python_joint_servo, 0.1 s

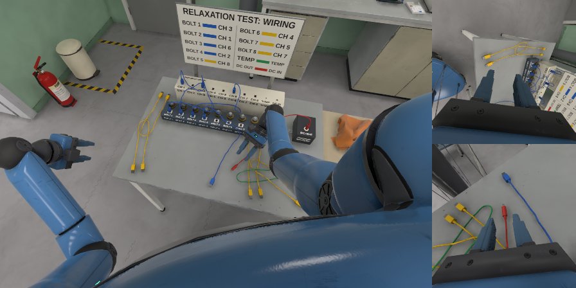R joints 28 26 46 30 -111 39, 442 -288 911, -30 68 -67, 91 41 0, 36. L joints 17 14 112 26 -106 -134, 556 265 1124, 40 -32 -86, 67 -54 51, 40. Torso joints 838. Base. Head -21 60. Camera 93 -24 1747, 46 -18 -87, -36 -93 0
right.servo_j([0.481, 0.454, 0.810, 0.518, -1.931, 0.687])
right.gripper.move(0.036)
left.servo_j([0.301, 0.251, 1.947, 0.453, -1.846, -2.347])
left.gripper.move(0.040)
torso.move(0.838)
base.move(0.000, 0.000, 0.000)
head.move(-0.365, 1.052)

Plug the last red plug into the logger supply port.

right.servo_j([0.475, 0.456, 0.786, 0.522, -1.918, 0.685])
left.servo_j([0.301, 0.252, 1.946, 0.453, -1.846, -2.347])
head.move(-0.363, 1.051)
